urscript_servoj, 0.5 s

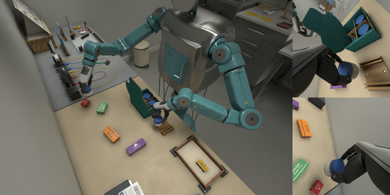R joints 60 16 -33 81 34 -81 -13, 636 -149 209, 16 -20 -97, 77 63 0, 27, tips 15 17 124, 16 76 125, 6 44 63. L joints 20 54 -33 135 46 -65 -12, 379 187 112, 24 12 -96, -45 89 0, 28, tips 15 -17 125, 15 -75 125, 6 -44 63. Torso joints 333. Base. Camera 710 560 835, -37 -55 -74, -83 56 0
servoj([1.0535, 0.2808, -0.5713, 1.4144, 0.5895, -1.4182, -0.2254]) # right
rq_move(182) # right
set_thumb([0.015, 0.017, 0.124]) # right
set_index([0.016, 0.076, 0.125]) # right
set_middle([0.006, 0.044, 0.063]) # right
servoj([0.3438, 0.9498, -0.5811, 2.3618, 0.8046, -1.1329, -0.2094]) # left
rq_move(181) # left
set_thumb([0.015, -0.017, 0.125]) # left
set_index([0.015, -0.075, 0.125]) # left
set_middle([0.006, -0.044, 0.063]) # left
set_torso([0.333])
set_base([0.000, 0.000, 0.0000])

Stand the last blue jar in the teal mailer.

servoj([1.0542, 0.2807, -0.5719, 1.4169, 0.5885, -1.4204, -0.2239]) # right
rq_move(223) # right
set_thumb([0.015, 0.029, 0.122]) # right
set_index([0.017, 0.064, 0.123]) # right
set_middle([0.006, 0.044, 0.062]) # right
servoj([0.5278, 0.4693, -0.8703, 2.3854, 0.3971, -1.5755, 0.0800]) # left
rq_move(221) # left
set_thumb([0.015, -0.028, 0.122]) # left
set_index([0.016, -0.064, 0.123]) # left
